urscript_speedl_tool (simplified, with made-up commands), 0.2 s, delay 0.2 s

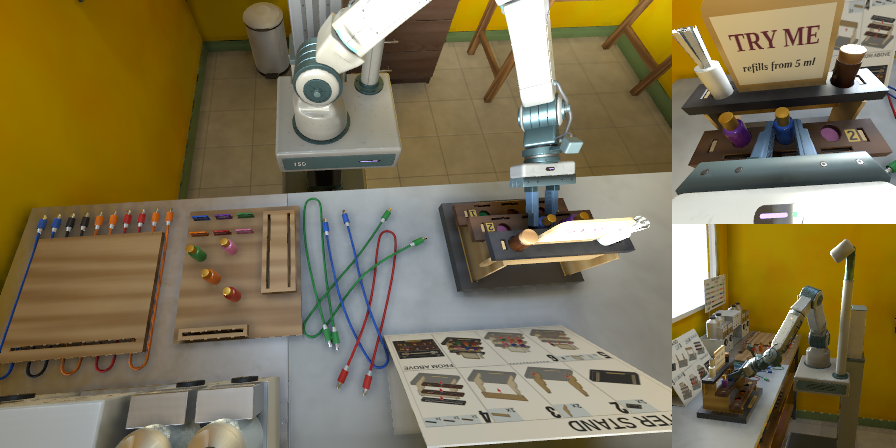R 446 583 262, 7 47 -88, -100 1 -7, 27. Base. Camera 740, 1 92 40, 100 -1 0

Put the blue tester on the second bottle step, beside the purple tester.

speedl(in_tool([-0.004, -0.001, 0.002, -0.02, 0.01, 0.01]), a=5)
rq_move(154)
set_base([0.000, 0.000, 0.00])
